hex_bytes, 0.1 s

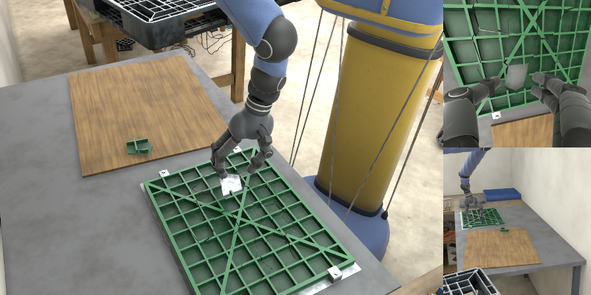R 39 687 721, -24 97 -8, -92 -25 -30, 61, tips 0 -44 177, 15 40 178, -15 40 178. Base. Camera 754, 0 65 76, 100 0 0

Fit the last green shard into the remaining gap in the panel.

7FD8067E58008008009C1800800800800800800800800800800800800
